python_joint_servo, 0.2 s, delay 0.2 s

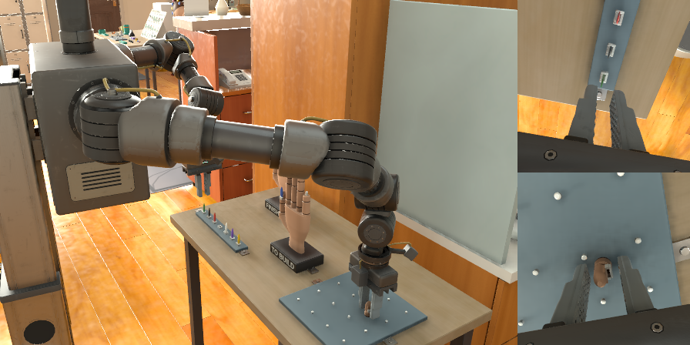R joints 86 32 -126 77 -52 5 -44, 563 -335 31, 0 0 -100, 3 -100 0, 30. L joints 91 42 -124 126 -61 -19 87, 377 289 86, 0 0 -100, -99 -13 0, 15. Torso joints 790. Base. Camera -26 -1089 749, 36 85 -39, 92 -40 -1
right.servo_j([1.506, 0.557, -2.196, 1.349, -0.912, 0.081, -0.769])
right.gripper.move(0.030)
left.servo_j([1.589, 0.737, -2.169, 2.207, -1.073, -0.325, 1.511])
left.gripper.move(0.015)
torso.move(0.790)
base.move(0.000, 0.000, 0.000)

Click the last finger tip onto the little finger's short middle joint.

right.servo_j([1.497, 0.551, -2.197, 1.335, -0.907, 0.083, -0.776])
right.gripper.move(0.000)
left.servo_j([1.589, 0.737, -2.169, 2.205, -1.072, -0.324, 1.510])
